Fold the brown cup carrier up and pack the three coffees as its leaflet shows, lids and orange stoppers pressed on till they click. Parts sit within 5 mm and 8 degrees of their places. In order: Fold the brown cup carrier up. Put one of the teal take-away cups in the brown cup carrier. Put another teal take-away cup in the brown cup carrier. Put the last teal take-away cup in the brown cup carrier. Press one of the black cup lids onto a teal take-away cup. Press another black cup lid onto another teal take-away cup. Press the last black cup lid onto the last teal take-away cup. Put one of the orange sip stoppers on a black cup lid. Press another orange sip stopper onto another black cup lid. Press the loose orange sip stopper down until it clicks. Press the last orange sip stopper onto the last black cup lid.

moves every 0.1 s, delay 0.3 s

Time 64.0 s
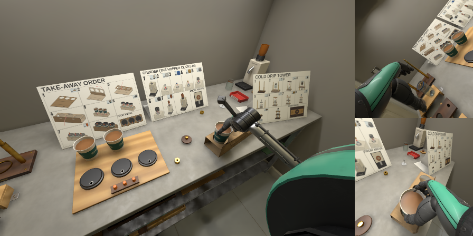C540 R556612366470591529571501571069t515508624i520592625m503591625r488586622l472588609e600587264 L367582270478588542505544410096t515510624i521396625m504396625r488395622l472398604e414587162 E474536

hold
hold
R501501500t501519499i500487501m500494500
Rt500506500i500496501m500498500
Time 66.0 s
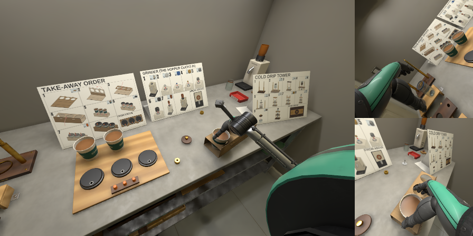C540 R554612366472591531569497572092t515493624i521599626m503601625r488601622l472600605e600587265 L367582270478588542505544410096t515510624i521396625m504396625r488395622l472398604e414587163 E474536

R445488501507490494500e473509526
R444489500505490495500e469510524
R444491499505490496500e467510521
R444493499504490497500e466510519
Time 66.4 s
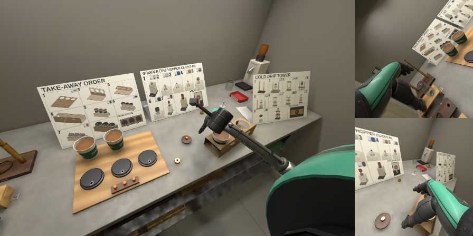C540 R534604367481590538558479579091t515493624i521596627m503601625r488601622l472600605e594587278 L367582270478588541505544410096t515510624i521396625m504396625r488395622l472398604e414587162 E474536

R445495498503490498500e465509517
R445494498503490499500e464507515
R444494498502490499500e463505513
R444496497501491500500e462503512
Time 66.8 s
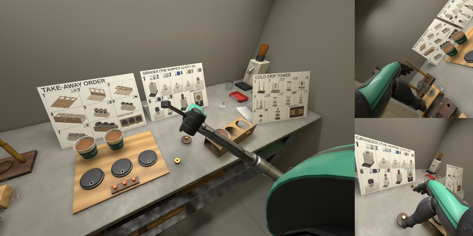C540 R511600368482589542546470584091t515493624i521596627m503601625r488601622l472600605e580591288 L367582270478588541505544410096t515510624i521396625m504396625r488395622l472398604e414587163 E474536

R445497497500491501500
R445499496498491502500
R446501495495491503500
R446504493493492504500
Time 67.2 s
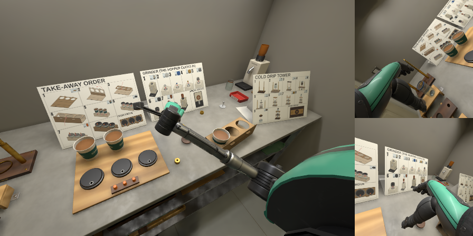C540 R487598367478588542533467588091t515493624i521596627m503601625r488601622l472600605e565593294 L367582270478588542505544410096t515510624i521396625m504396625r488395622l472398604e414587163 E474536

R447506492491492504500e462495505
R446507492489492505500e464491506
R447508493488492505500e469484512
R449511492488493506500e473479516
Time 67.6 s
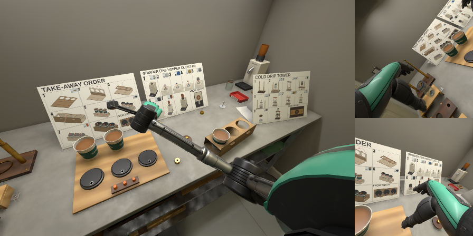C540 R465598365471590533523473593091t515493624i521596627m503601625r488601622l472600605e548594296 L367582270478588542505544410096t515510624i521396625m504396625r488395622l472398604e414587163 E474536

R455512493488494505500e474482511
R466512495490495504500e478489503
R477511496493497503500
R489508498
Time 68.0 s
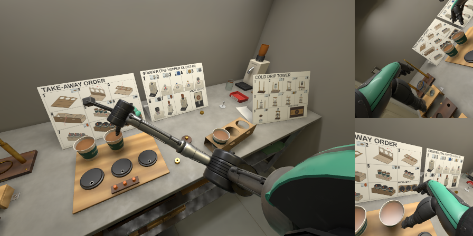C540 R442602361462591515514489598091t515493624i521596627m503601625r488601622l472600605e534587301 L367582270478588542505544410096t515510624i521396625m504396625r488395622l472398604e414587163 E474536

hold
hold
hold
hold
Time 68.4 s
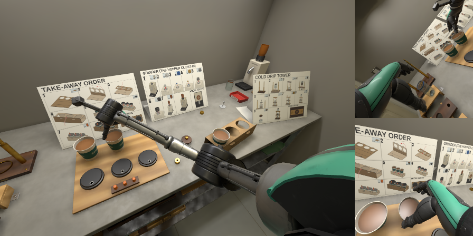C540 R431606359458591504509500600091t515493624i521596627m503601625r488601622l472600605e527584301 L367582270478588542505544410096t515510624i521396625m504396625r488395622l472398604e414587163 E474536

R500500500
R500501500t500496499i500508498m501504500r500504500l500503498
R501508499t500495499i500510497m501506500r500506500l500505497
R501516499m500505500
R501522499
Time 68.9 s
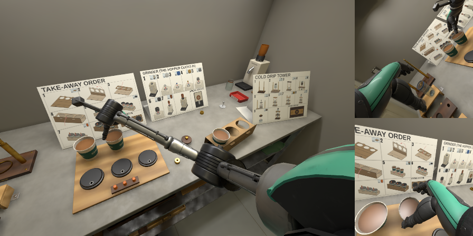C540 R431606359458591504509500600091t515493624i521596627m503601625r488601622l472600605e527584301 L367582270478588542505544410096t515510624i521396625m504396625r488395622l472398604e414587163 E474536

R501523499
R501520499
R500517500
R500510500
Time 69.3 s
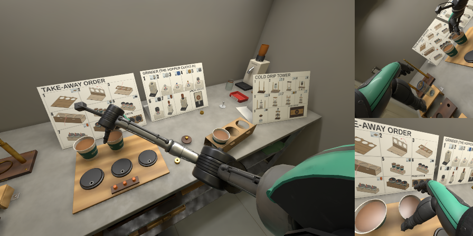C540 R431612358458591504509500600096t515488623i521604625m504606625r488607622l472603603e527586300 L367582270478588542505544410096t515510624i521396625m504396625r488395622l472398604e414587163 E474536

R500503500500499500500
hold
hold
hold
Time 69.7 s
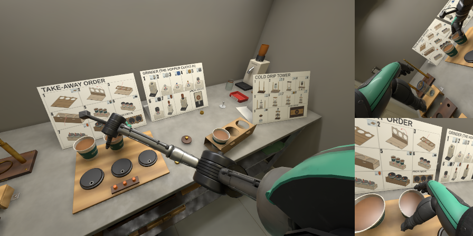C540 R431619358458591504509500600096t515488623i521604625m504606625r488607622l472603603e528588298 L367582270478588542505544410096t515510624i521396625m504396625r488395622l472398604e414587163 E474536

Rt500508502i500496501m500496500r500496500l500496502
Rt500514502i500491501m500491500r500491500l500492504
Rt500515501i500490500m500488500r500489500l500489505
Rt500510500i500503499m500488500r500489500l500490503
Rt500495500i500509498m500488500r500489500l500495502
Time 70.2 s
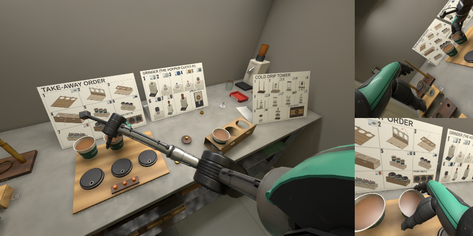C540 R431619358458591503508500600095t515492624i521600626m504604625r488604622l473599605e528588298 L367582270478588542505544410096t515510624i521396625m504396625r488395622l472398604e414587163 E474536

Rt500501500i500504499m500501500r500498500l500504499
Rt500517500i500490501m500501500
Rt501534497i500482502m500497499
R502496501t502538495i500482501m500492499
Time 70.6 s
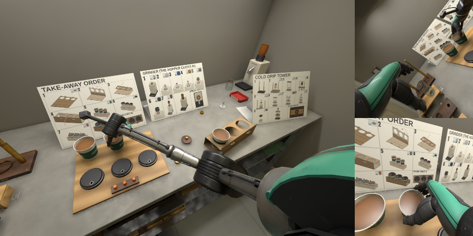C540 R431619358458591504508500600082t515499625i521602625m504589626r488589622l473589609e528588298 L367582270478588542505544410096t515510624i521396625m504396625r488395622l472398604e414587163 E474536

R508486503500501500500t503535496
R518476506t503534495i499481500m500493500r500499500l500501500
R533471510500502501500t503532495m500490499e526499510
R544474513500502500500e535500510
